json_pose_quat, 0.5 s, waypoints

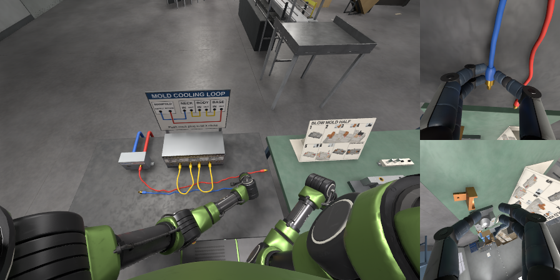R 278 -566 209, 33 -58 -75, 94 11 34, 30, tips 0 -24 145, 12 23 147, -12 23 147. L 387 -235 46, 2 -17 -98, 100 3 2, 11, tips 0 14 143, 12 -14 146, -12 -13 146. Base. Camera 104 -7 977, 57 -3 -82, -6 -100 0
{"right": {"position": [0.278, -0.566, 0.209], "rotation": [0.345, 0.661, 0.660, -0.091], "gripper": 0.030, "thumb": [0.000, -0.024, 0.145], "index": [0.012, 0.023, 0.147], "middle": [-0.012, 0.023, 0.147]}, "left": {"position": [0.387, -0.235, 0.046], "rotation": [0.069, 0.694, 0.715, -0.055], "gripper": 0.011, "thumb": [0.000, 0.014, 0.143], "index": [0.012, -0.014, 0.146], "middle": [-0.012, -0.013, 0.146]}, "base": [0.000, 0.000, 0.000]}

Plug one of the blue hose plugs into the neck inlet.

{"right": {"rotation": [0.345, 0.661, 0.660, -0.092]}, "left": {"position": [0.378, -0.179, 0.058], "rotation": [0.180, 0.453, 0.866, -0.111], "gripper": 0.000, "thumb": [0.000, -0.013, 0.128], "index": [0.012, 0.010, 0.135], "middle": [-0.012, 0.012, 0.133]}}
